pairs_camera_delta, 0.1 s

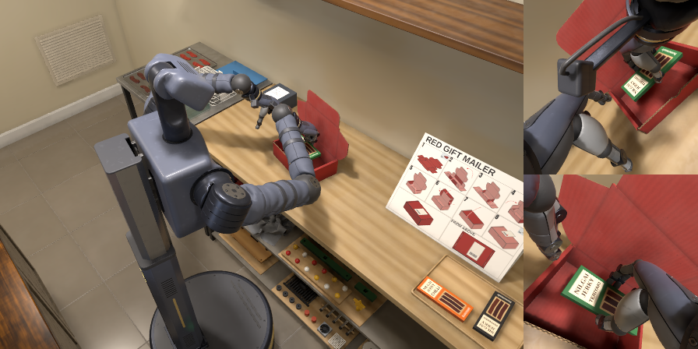R 163 -117 1639, 5 71 70, 87 -38 32, 53, tips 15 13 124, 24 81 125, 6 81 125, -10 42 56, -22 42 51. L 40 -203 1662, 5 71 70, -95 25 -18, 96, tips 15 12 123, 23 -104 125, 6 -107 125, -10 -40 66, -22 -39 60. Base. Camera 1975, -5 -71 -70

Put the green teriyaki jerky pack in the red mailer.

R: position x=+0 y=+6 z=+6 grip=-15 thumb thumb_x=+1 thumb_y=+18 thumb_z=-3 index index_x=-1 index_y=-9 index_z=-1 middle middle_x=+0 middle_y=-10 middle_z=-2 ring ring_x=+0 ring_y=-1 ring_z=+1 little little_x=+0 little_y=+0 little_z=+0 | L: position x=+0 y=+0 z=+0 thumb thumb_x=+0 thumb_y=+0 thumb_z=+1 index index_x=+0 index_y=-2 index_z=+0 middle middle_x=+0 middle_y=+0 middle_z=+1 ring ring_x=+0 ring_y=+0 ring_z=+0 little little_x=+0 little_y=+0 little_z=+0
